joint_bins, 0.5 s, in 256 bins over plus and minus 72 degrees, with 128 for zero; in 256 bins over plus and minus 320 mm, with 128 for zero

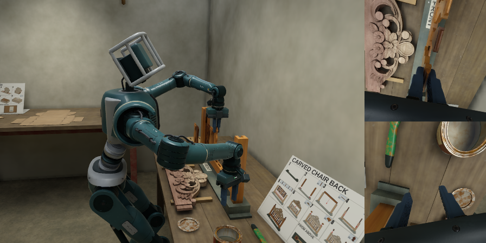R joints 89 75 -102 110 -95 78 97, 400 -370 840, 0 0 -100, -88 -48 0, 50. L joints 113 22 -108 89 -68 82 -29, 478 71 987, -1 0 -100, 100 -1 -1, 9. Torso joints 342. Base. Camera 30 -1269 1419, 18 95 -27, 98 -19 2

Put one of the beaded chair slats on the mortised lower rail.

128 128 128 128 128 128 128 116 127 127 128 125 127 127 128 0 128 128 128 128
